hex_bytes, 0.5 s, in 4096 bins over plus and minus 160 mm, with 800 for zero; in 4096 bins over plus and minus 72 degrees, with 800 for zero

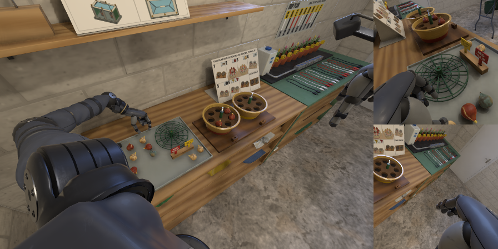R 363 236 269, 0 100 0, 68 0 73, 96, tips 15 -12 123, 21 106 124, 4 106 125, -13 107 122, -28 104 102. L -226 603 519, 17 92 -34, -88 -1 -47, 23, tips 15 -20 124, 15 -74 126, 6 -44 74, -10 -41 66, -21 -39 60. Base. Head 43 47. Camera 698, 0 74 68, 100 0 0

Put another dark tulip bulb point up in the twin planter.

80080080080080080000080080080080080080080080080080080080080080080080CC4399080E823809C15800800800800800800800800800800800800800800800800800800800800
